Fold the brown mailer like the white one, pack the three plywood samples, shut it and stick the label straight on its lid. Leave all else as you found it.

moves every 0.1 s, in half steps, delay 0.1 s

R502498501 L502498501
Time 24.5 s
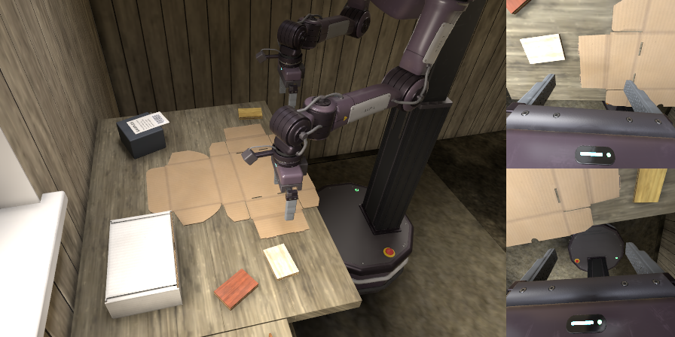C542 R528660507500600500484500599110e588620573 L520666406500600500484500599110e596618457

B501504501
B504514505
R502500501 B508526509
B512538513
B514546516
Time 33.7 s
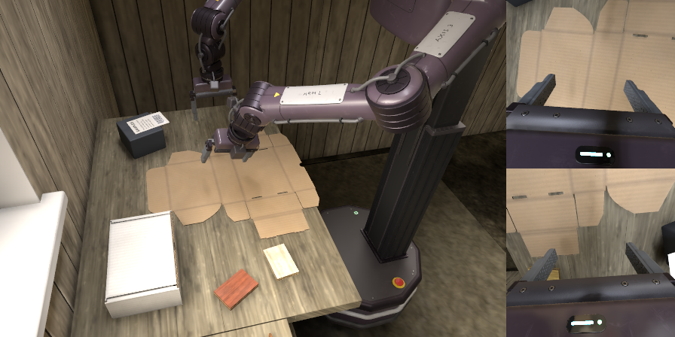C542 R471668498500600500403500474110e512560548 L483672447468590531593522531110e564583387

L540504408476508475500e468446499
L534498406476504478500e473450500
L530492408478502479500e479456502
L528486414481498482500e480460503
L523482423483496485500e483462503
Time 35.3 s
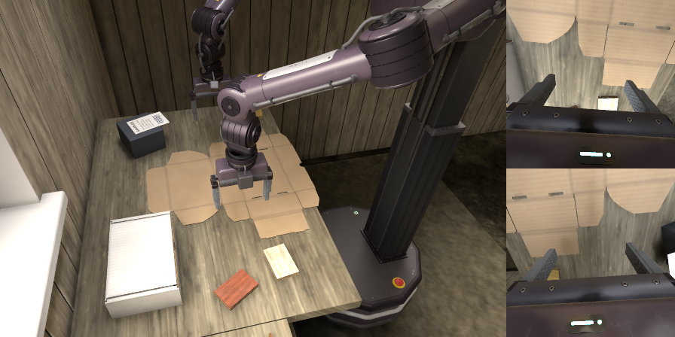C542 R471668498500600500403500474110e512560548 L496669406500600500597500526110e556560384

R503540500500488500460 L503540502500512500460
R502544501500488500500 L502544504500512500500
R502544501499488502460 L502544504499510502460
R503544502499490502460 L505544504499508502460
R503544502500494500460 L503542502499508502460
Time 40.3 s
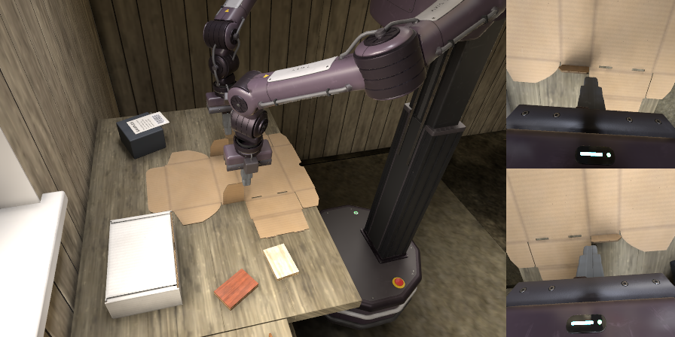C542 R485673484502599490403499474000e513566549 L501673426497599510597501525000e557566384

R593518577512500501500e515502558 L617516481488500496500
R597522570509500501500e519508553 L617524486492500497500e543504464
R595528564506498502500e520512547 L615530492495502496500e541508470
R588548556504484501500 L605548495497514498500e533516482
R574562548503472500500 L588560494498526499500
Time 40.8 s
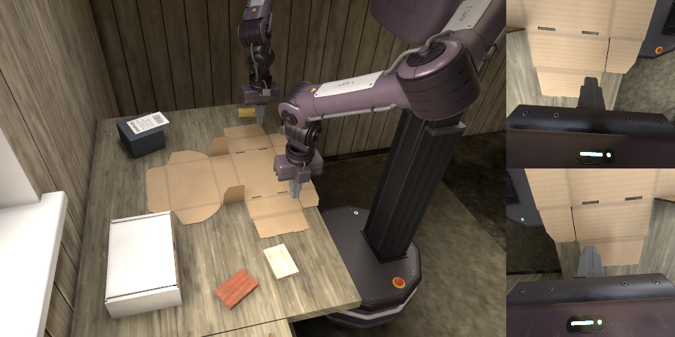C542 R510678504500600499404500474000e518567566 L532678420500600501597500525000e570566372

R543542529500480500500 L552542496500520500500
R515514511 L517514500500508500500
R502500501
hold
hold
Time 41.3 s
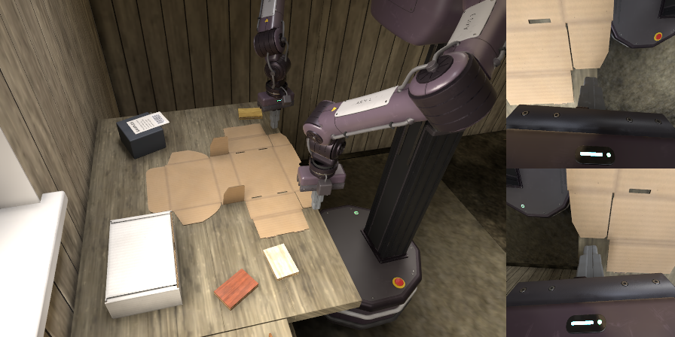C542 R520687511500600500408500461000e521570570 L544687420500600500599500512000e574570370

hold
L503496500
hold
L502498501
hold
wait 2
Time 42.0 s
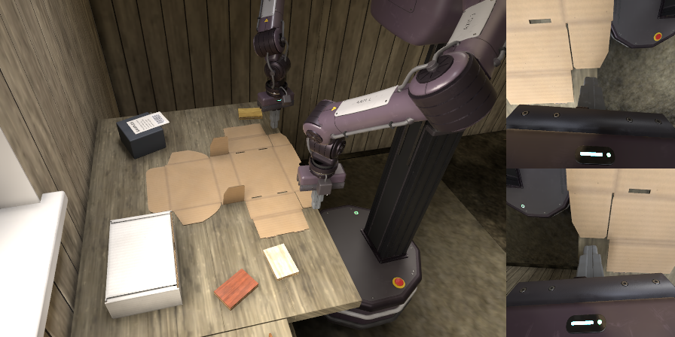C542 R520687511500600500408500461000e521570570 L544687420500600500599500512000e574570370

R500514500 L502514501
R499528502 L500528500
R502526501 L500526500
R501516498 L499516502
R504506495 L500506507
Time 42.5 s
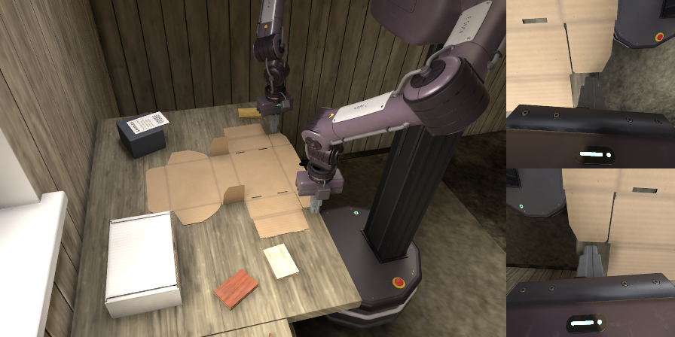C542 R519692511500600500408500461000e521572568 L544692420500600500599500512000e573572372

R505500489 L499500514
R507500483 L497500518
R507502480 L497500518
hold
R506502485
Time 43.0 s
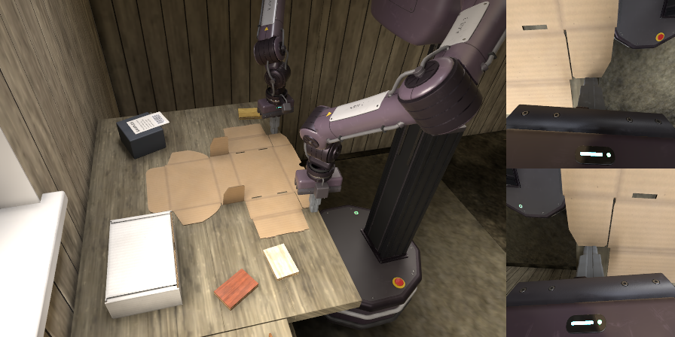C542 R520692509499600502408500461000e521574566 L544692421501600498599500512000e572573373

hold
hold
R506498485492498511500 L495498516501502516500
R506496485488498523500 L495496516499500529500
R506494485487502525500 L497494518499496529500
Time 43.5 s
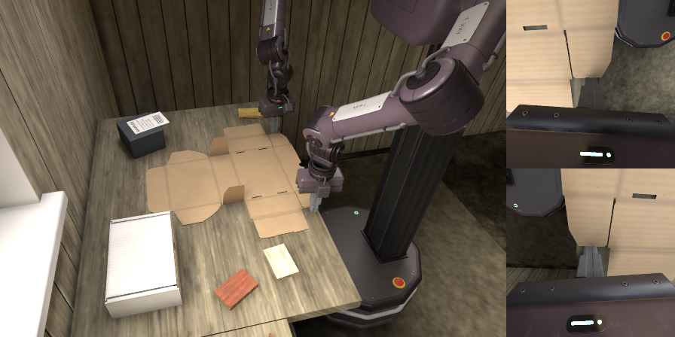C542 R520692509493600501408494461000e521574566 L544692421494600496599507512000e573573373

R506494485488508521500 L497494518500492524500
R508496486486522512500e507504510 L499494519505480516500
R509496484486532502500 L500494517511468508500
R509494484490530497500 L500494517512470504500e506504499
R506490485492520494500 L500492517510480500500
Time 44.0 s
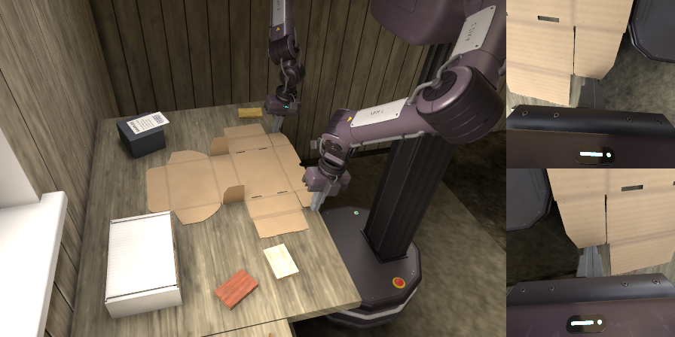C542 R520692510480598497404480479000e524575571 L544691422481598492593521530000e579575370

R507486483495508489500 L497486518510492493500
R507482483498500482500 L497482518511500485500
R508478479501494478500 L493478520510506483500
R506476475501492478500 L492476524510510480500
R506472467498488482500 L491472533509512484500
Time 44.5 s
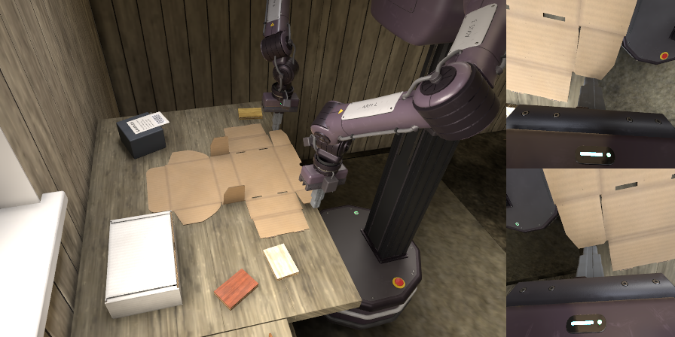C542 R521688509492600501402492482000e523574570 L544688422493600496594508534000e577574370

R509468460495486486500 L488468541511512491500
R513468448487490491500 L485470551516510499500
R516474447485494494500 L486476554518506503500
R515482449484498495500 L487482552516502505500
R515486445482500497500 L487486555516502505500
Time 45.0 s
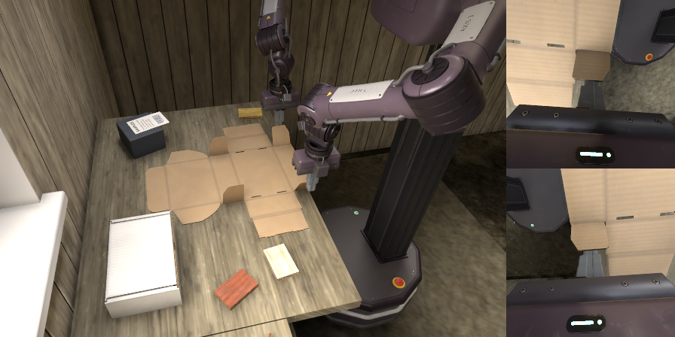C542 R523680499502600495403500474000e521572567 L541680432499600506596500526000e573572372

R518498444482500497500 L488498558518500506500e492508511
R519510447484500495500 L489510556518500506500
R515524452484500495500 L488524551516500505500
R513534458484500495500e503520485 L490534542514500505500
R509538470485500497500 L492538531514500505500
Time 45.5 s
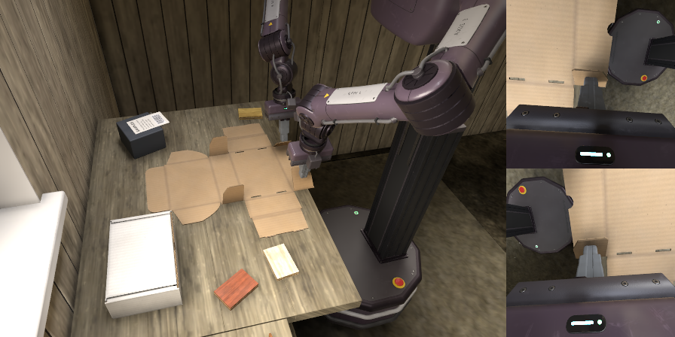C542 R527683485506598479403500474000e521576564 L537683447495598521597500526000e571575375

R507534480487500498500 L496536519512500504500
R506522492 L500524510508500503500
R503504500 L502502504502500501500
R501460506506500502500 L504458495494500498500
R494420515515500503500 L503420485485500497500
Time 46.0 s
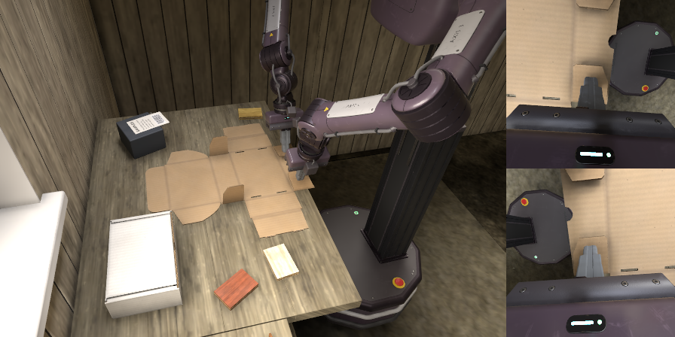C542 R528688481507596473403500474000e523580563 L536688450493596527597500526000e572580377

R476418537519500504500 L498418454481500496500e486448482
R457438560521500505500 L492438425479500495500
R439470574521500505500e491460516 L485470405480500493500
R428498579519500504500e495470511 L479498396482500494500
R425514579516500505500e499482512 L479516393484500495500
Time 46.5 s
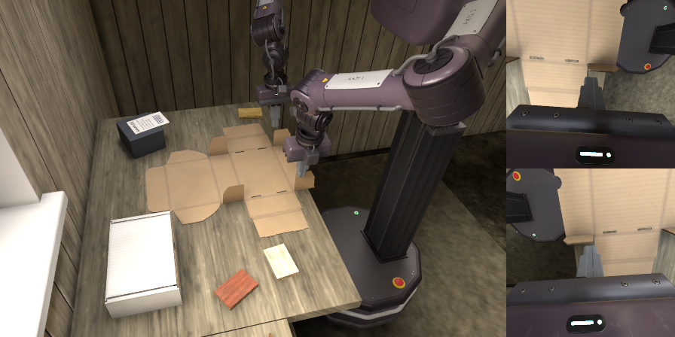C542 R517673495503599490403500474000e519569567 L534673433497599510597500526000e571568371

R427522578514500505500e500488510 L476522396485500497500
R429528574510500503500 L477526399490500497500
R431532571506496502500 L477532402492502497500
R435544569503484502500 L478546410496516499500
R442552559500474503500 L480552422499526502500
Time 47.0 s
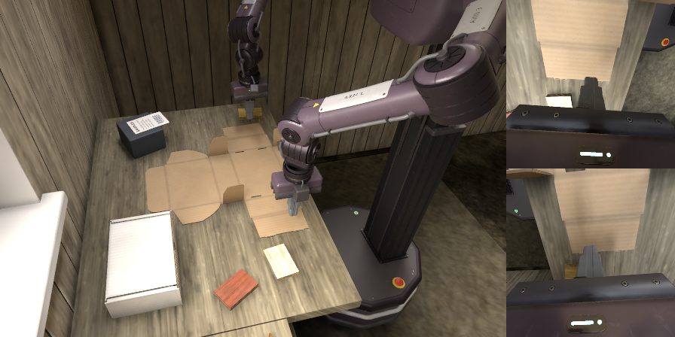C542 R497681515501600500404501472000e520566570 L526681405500600500597500523000e574566369

R467534535499480502500 L490534453500520500500
R489510512 L496508485
hold
R504498501502500501500 L504498501
hold
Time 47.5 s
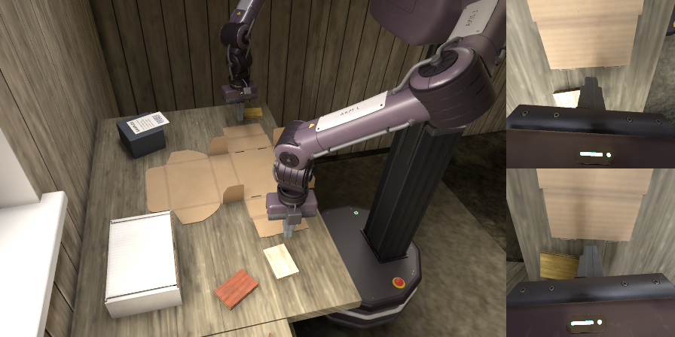C542 R490687522500600500408500461000e520568570 L524687396500600500599500512000e574568370

hold
hold
R501498498
R501498498 L502500501
hold
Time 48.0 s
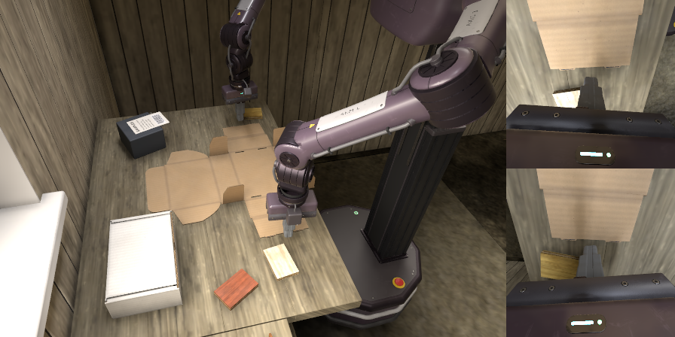C542 R490687521500600500408500461000e520568569 L524687396500600500599500512000e574568370

hold
L502498501
hold
R500508503 L500506503
R499520504 L501520506
R499526504 L501524506
R500522503 L500520503
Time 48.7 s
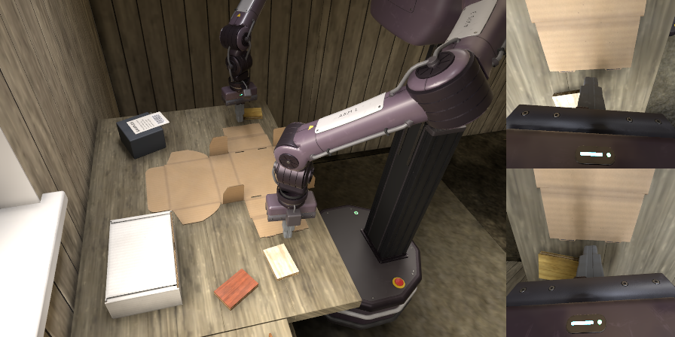C542 R490689522500600500408500461000e520569568 L524689397500600500599500512000e573569371

R503512500 L500510503
R506502492 L500504510
R509502484 L498502516
R508502479 L496502522
R507502480 L496500519
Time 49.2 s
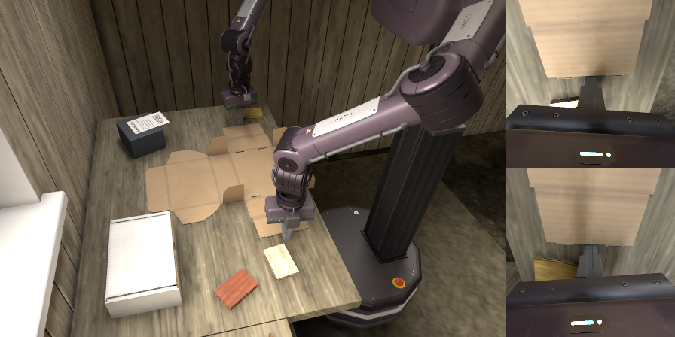C542 R490692521500600501408500461000e520571566 L524692398500600500599500512000e572571373

R506502482 L497502518502500501500
Le490500507
hold
hold
hold
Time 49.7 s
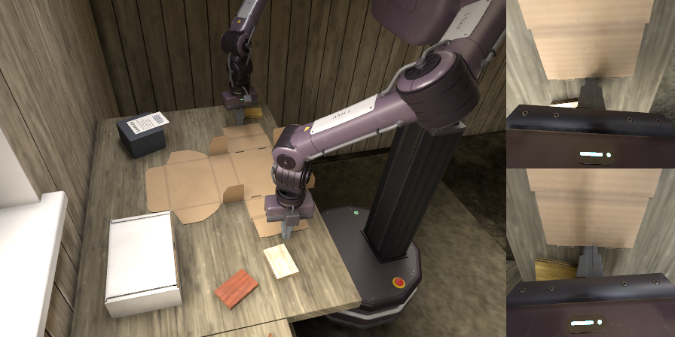C542 R490692521499600502408500461000e520571565 L524692399500600498599500513000e570571373

R506500482492498511500 L497500518502502514500
R506498482488498523500e512492531 L497496518497502528500
R508496481486502527500 L497494518496498529500
R508496481486508522500 L496494519500492524500
R508496481487520511500 L496496519505480516500
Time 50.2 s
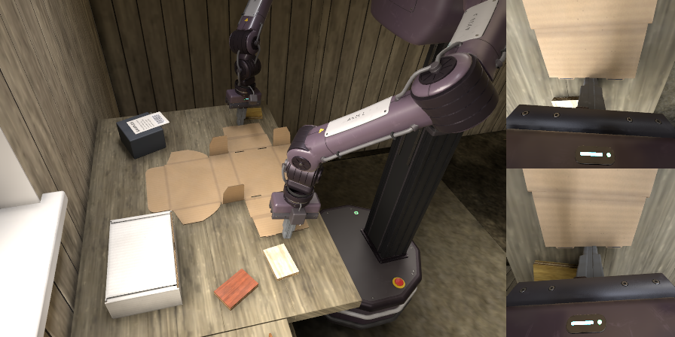C542 R490692521485599499409486462000e522570571 L524692399486599493598514513000e576570369

R508496481487532501500 L498496520511468508500
R508494481488530496500 L499494519512470504500
R508490481490520493500 L497490518510480500500
R508486481495508489500 L496486519510492493500
R508484481499498484500 L496482519509502487500
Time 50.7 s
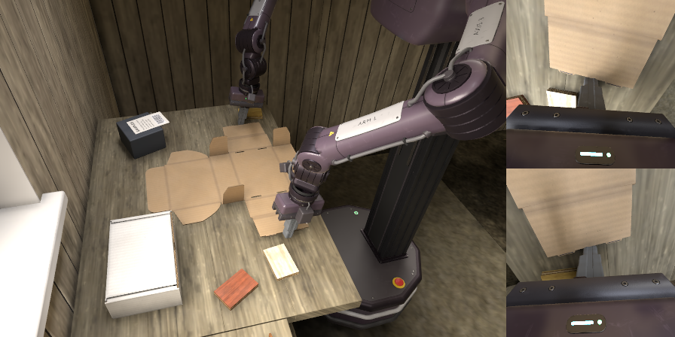C542 R491691521481598498403481485000e525571575 L524691399482598492591519536000e580571368

R505480479500492480500 L495478521510508483500
R505474476501490478500 L492474524511510481500
R506468475501488481500 L491468526509512484500
R508462471498488486500 L492462529507514490500
R509456467496490492500 L491456533508510496500
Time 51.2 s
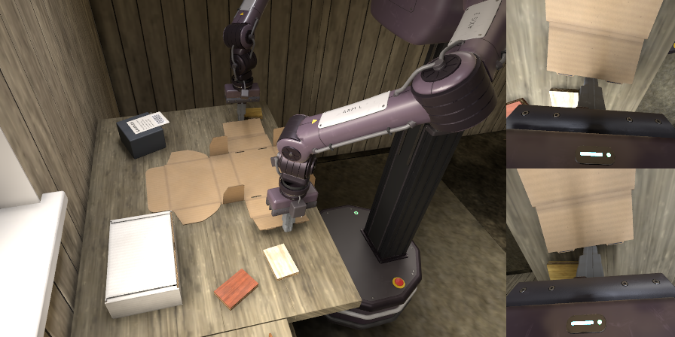C542 R491685519497600502402497479000e521569570 L524685400498600497595503531000e574569370

R510452465495492496500e489478492 L491452536506506499500e487478501
R513448462494496498500e491476496 L491450536504504501500e488478499
R514446456493500500500 L488448543508502503500e490482500
R516448447490500497500 L487448552510500503500
R518454441488500496500 L485452561512500504500
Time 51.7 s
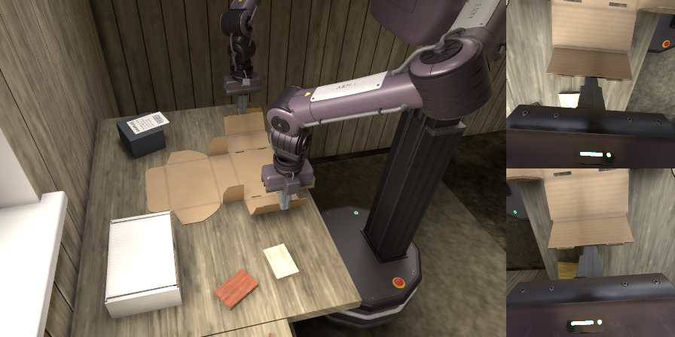C542 R493673511501600499403500474000e519564569 L521673409499600501597500526000e572564370

R520462431485500497500 L483462572514500505500
R522472425485500497500 L482474576515500503500
R525484422486500495500 L480486579515500503500
R525496422486500495500e490512463 L480496579514500505500
R524508426485500497500e491516461 L480508575514500505500
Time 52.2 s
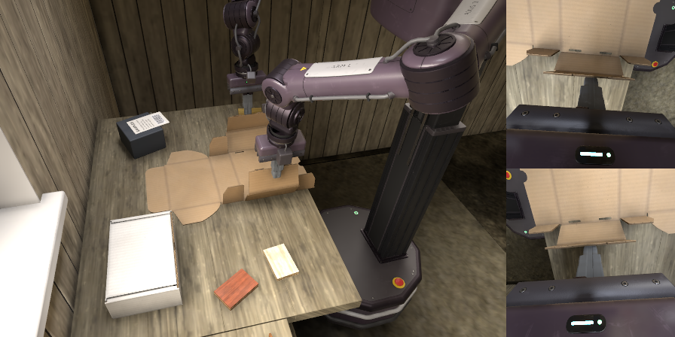C542 R498664492504599486403500474000e517564565 L516664428496599514597500526000e568564372

R521514434487500498500 L484514567512500504500
R517518446490500497500 L487518555510500503500
R514514461491500499500 L491514543509500501500
R506488485497500500500 L497488518502500501500e490494507
R500458503503500502500 L503458500497500500500e492474497
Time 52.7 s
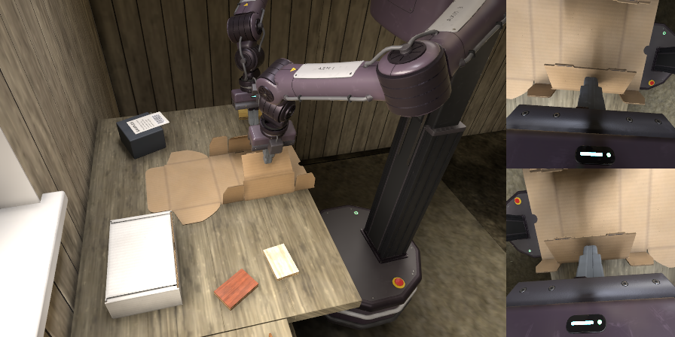C542 R503668475507597476403500474000e516568557 L511668444494597524597500526000e563569379

R500442510506500502500 L505442489496500499500
R497448510510500503500 L509446494494496498500
R482476502533500509500 L523470519498472496500
R467510494552500513500 L538494550504448498500
R467552488543500512500 L547510558507438497500
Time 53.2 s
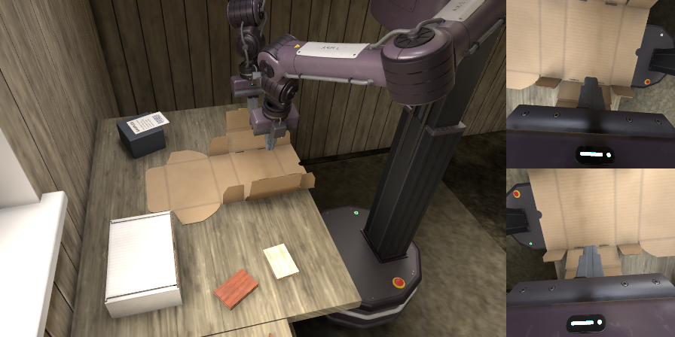C542 R501657477503599488403500474000e513562552 L514656446493598520594500535000e563564377

R475578490524500508500 L544512562510436497500
R490558500 L544514569510436497500e496538522
R498520506503500502500 L545514574507436497500
L544516576508436499500
L542518572511436498500
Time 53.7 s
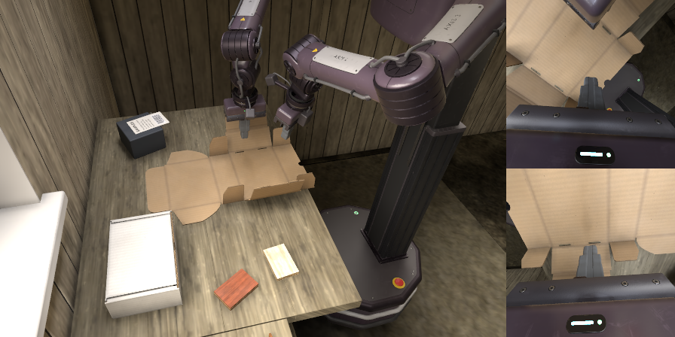C542 R495670474498599510403501474000e513567531 L525660463483596520558493581000e563575382

L542520565511436498500
L540522564511436498500
L540526568513436499500e506556556
L535534575513440499500e523566561
L517552576510458500500e525564565
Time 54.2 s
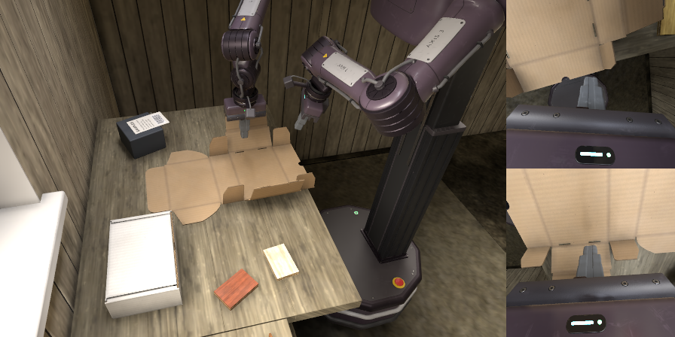C542 R495670474497599510403500474000e513567531 L536666482473595517501483599000e564591395

Re499496494 L500562569504478501500e507540562
L495542541502490501500
hold
hold
hold
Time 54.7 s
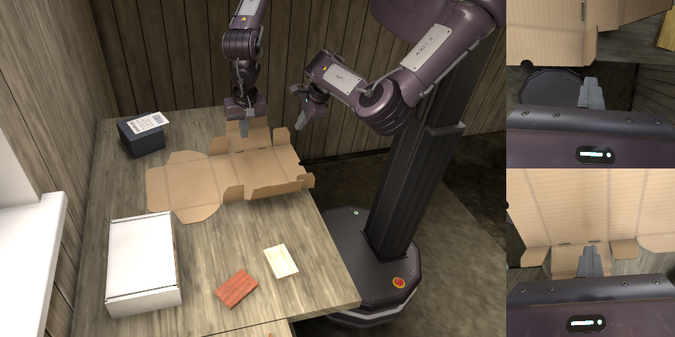C542 R495670475497599510403500474000e513566531 L538677496470594514479479595000e567601408

hold
hold
R503498502
R503498502 L500500500
hold
